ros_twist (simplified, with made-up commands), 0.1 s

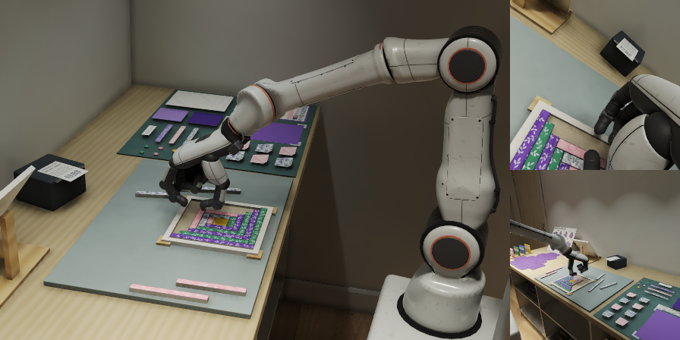R 609 -2 48, 0 0 -100, 100 3 0, 13, tips 24 41 154, 25 91 156, 9 61 102, -14 58 89, -31 56 80. Base. Camera 101 1226 782, 26 -86 -43, -95 -32 6

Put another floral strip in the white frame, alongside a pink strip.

twist: {linear: {x: 0.076, y: -0.046, z: 0.016}, angular: {x: -0.07, y: 0.04, z: -0.74}}
gripper: {position: 0.014}
thumb: {thumb_x: 0.000, thumb_y: 0.000, thumb_z: 0.000}
index: {index_x: 0.000, index_y: 0.000, index_z: 0.000}
middle: {middle_x: 0.000, middle_y: 0.000, middle_z: 0.000}
ring: {ring_x: 0.000, ring_y: -0.016, ring_z: 0.010}
little: {little_x: 0.006, little_y: -0.003, little_z: 0.014}
cmd_vel: {linear: {x: 0.000, y: 0.000}, angular: {z: 0.00}}
